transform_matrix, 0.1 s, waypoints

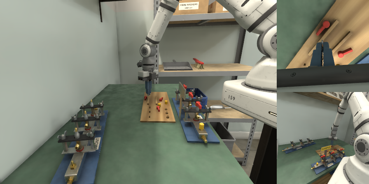R 397 -373 65, 0 -1 -100, -92 -39 0, 2. Base. Camera 643 373 320, -23 -92 -31, -97 25 -3
matrix: 0.394 -0.919 0.000 0.397 -0.919 -0.394 -0.005 -0.373 0.005 0.003 -1.000 0.065; gripper: 0.002
base: 0.000 0.000 0.000

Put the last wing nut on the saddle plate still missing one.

matrix: 0.412 -0.911 0.001 0.458 -0.911 -0.412 -0.003 -0.347 0.003 0.000 -1.000 0.097; gripper: 0.000
base: -0.001 0.000 0.000
